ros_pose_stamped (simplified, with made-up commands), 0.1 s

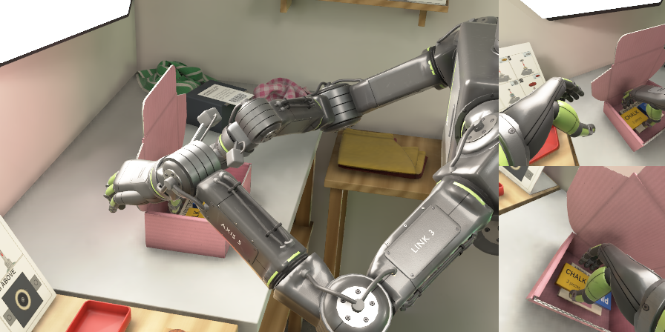R 540 35 57, 4 0 -100, 100 1 4, 58, tips 14 6 124, 21 79 126, 4 80 125, -12 80 122, -27 75 109. L 569 201 172, 4 -54 -84, -98 14 -14, 66, tips 15 -6 124, 21 -86 126, 4 -86 125, -12 -87 122, -28 -92 108. Base. Camera 205 1264 856, 16 -86 -48, -98 -20 3
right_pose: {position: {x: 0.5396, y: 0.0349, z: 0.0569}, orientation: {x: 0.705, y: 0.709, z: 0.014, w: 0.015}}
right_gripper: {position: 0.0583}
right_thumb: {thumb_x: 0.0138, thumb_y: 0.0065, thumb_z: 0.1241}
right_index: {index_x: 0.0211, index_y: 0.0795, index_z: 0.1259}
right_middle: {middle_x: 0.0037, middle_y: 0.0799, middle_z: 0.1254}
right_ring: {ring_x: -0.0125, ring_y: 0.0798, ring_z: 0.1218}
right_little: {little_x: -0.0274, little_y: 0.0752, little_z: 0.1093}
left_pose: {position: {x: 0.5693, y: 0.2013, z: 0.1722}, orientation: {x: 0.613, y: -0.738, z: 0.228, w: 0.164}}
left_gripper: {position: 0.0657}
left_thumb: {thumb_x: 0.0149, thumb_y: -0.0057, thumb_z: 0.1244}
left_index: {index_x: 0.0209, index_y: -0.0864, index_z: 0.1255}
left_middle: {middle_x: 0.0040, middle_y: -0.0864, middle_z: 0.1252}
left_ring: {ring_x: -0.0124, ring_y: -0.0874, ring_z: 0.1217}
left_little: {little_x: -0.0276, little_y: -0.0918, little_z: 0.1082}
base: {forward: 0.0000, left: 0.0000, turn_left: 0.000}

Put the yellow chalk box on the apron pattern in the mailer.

right_pose: {position: {x: 0.5383, y: 0.0135, z: 0.1050}, orientation: {x: 0.710, y: 0.703, z: 0.037, w: -0.010}}
right_gripper: {position: 0.0658}
right_thumb: {thumb_x: 0.0148, thumb_y: 0.0063, thumb_z: 0.1241}
right_index: {index_x: 0.0211, index_y: 0.0865, index_z: 0.1254}
right_middle: {middle_x: 0.0037, middle_y: 0.0863, middle_z: 0.1254}
right_ring: {ring_x: -0.0125, ring_y: 0.0867, ring_z: 0.1218}
right_little: {little_x: -0.0264, little_y: 0.0860, little_z: 0.1092}
left_pose: {position: {x: 0.6027, y: 0.1928, z: 0.1893}, orientation: {x: 0.679, y: -0.633, z: 0.294, w: 0.229}}
left_gripper: {position: 0.0487}
left_thumb: {thumb_x: 0.0149, thumb_y: -0.0145, thumb_z: 0.1244}
left_index: {index_x: 0.0209, index_y: -0.0805, index_z: 0.1255}
left_middle: {middle_x: 0.0040, middle_y: -0.0800, middle_z: 0.1252}
left_ring: {ring_x: -0.0124, ring_y: -0.0798, ring_z: 0.1217}
left_little: {little_x: -0.0275, little_y: -0.0826, little_z: 0.1091}
base: {forward: 0.0001, left: 0.0001, turn_left: 0.000}
